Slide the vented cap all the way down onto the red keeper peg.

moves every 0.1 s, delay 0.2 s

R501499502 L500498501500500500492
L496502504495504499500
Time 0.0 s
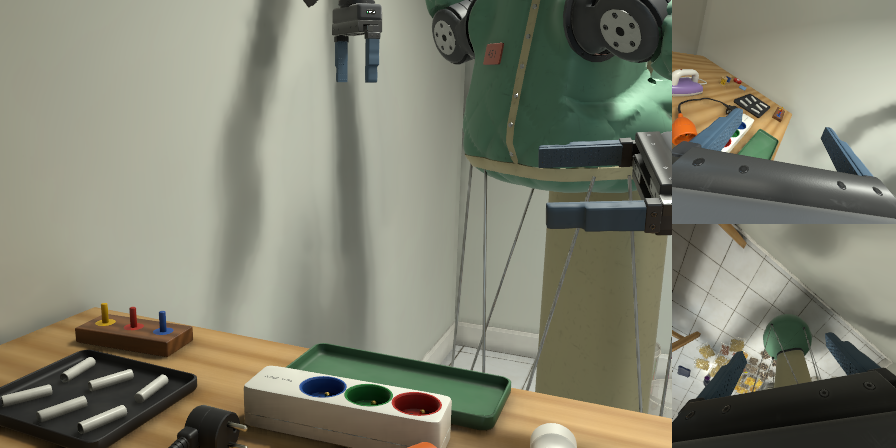C513 R507505561500600500457500590110e515353641 L546526398403507522519471594110e702552452

L488509507486510498460
R500499501 L477518510476518498460
L468526513467525498460
L463529515462528501461
L462526515460528504480
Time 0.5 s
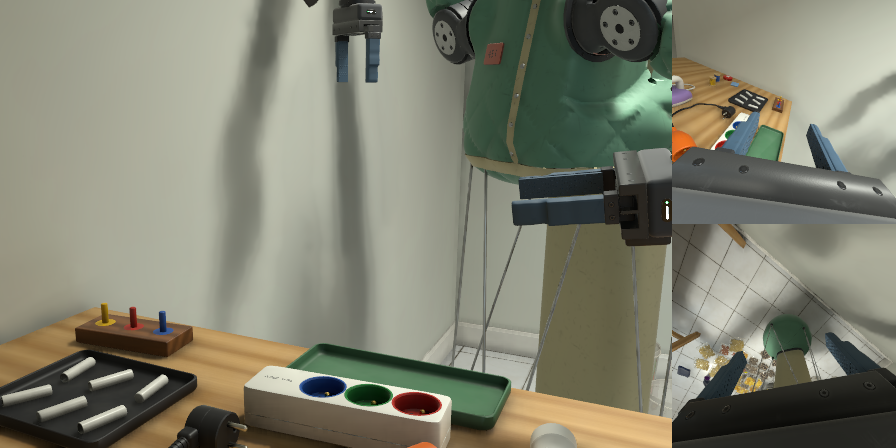C513 R507505561500600500457500590110e515353641 L537534401410519540540499592046e693550441

L462521515460526507500
L461517514458524510500
L461518513457523511500
L461521511456522511500
L458519509457520511500
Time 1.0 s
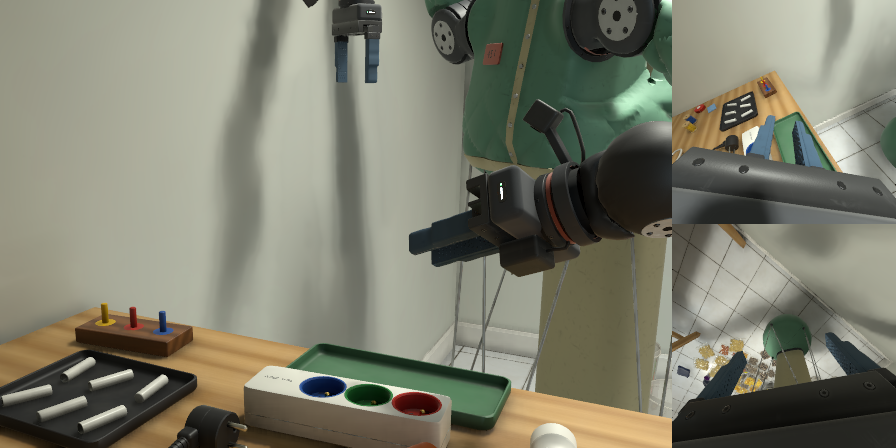C513 R507505561500600500457500590110e516352641 L515547408430548552569563535026e671545425

L453515508460518510500
L447509509462516510500
L446504509466513509500
L445502509467510507500
L443503507466508506500
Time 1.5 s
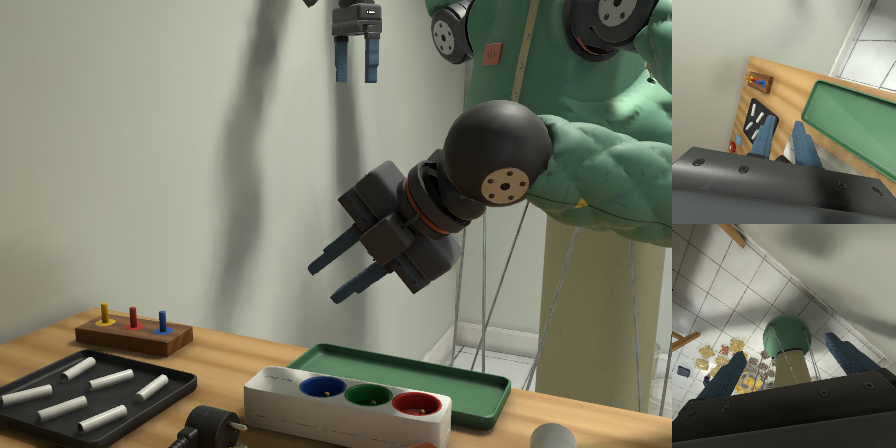C513 R507505561500600500457500590110e516352641 L491554411434566535560575472026e648545417

L444507504466505503500
L444510502466502499500
L450511501467497495500
L456511502468494492500
L466509502472492490500
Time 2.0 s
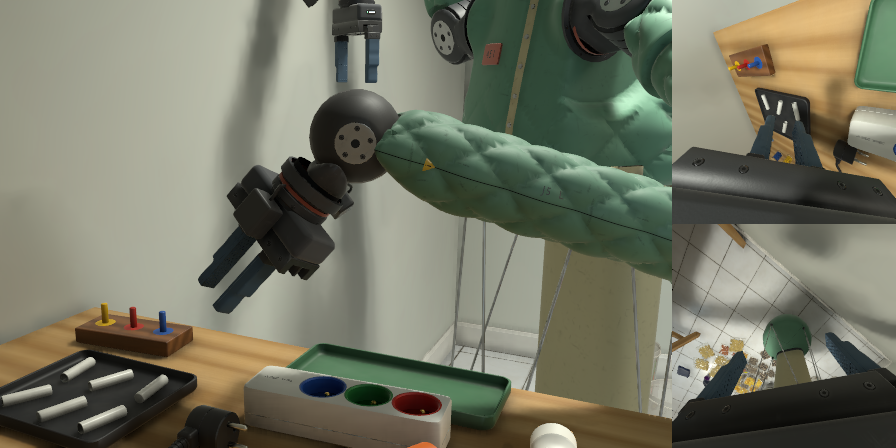C513 R507505561500600500457500590110e516352641 L463559412436577497555544429026e620547416

L476505503478491490500
L484501505482491491500
L490498506487493493500
L494497505491495495500
L497498503495497497500
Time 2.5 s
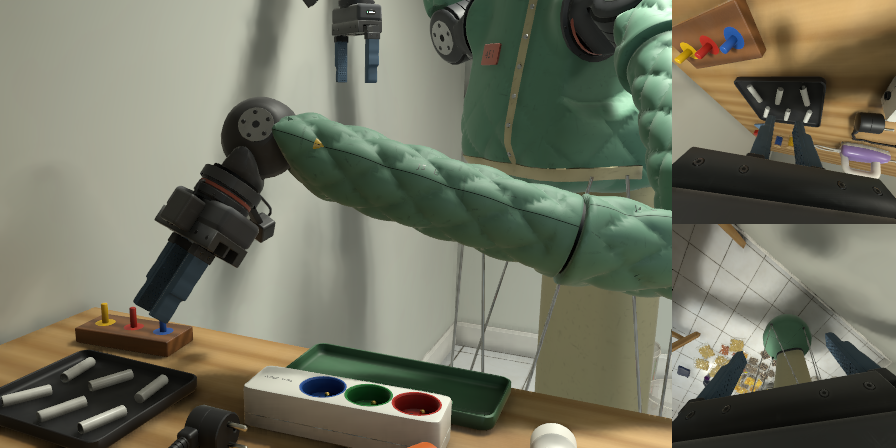C513 R507505561500600500457500590110e517352641 L451562412452579460569505428026e599548419

hold
L500498502499499500500
L500498502
hold
hold
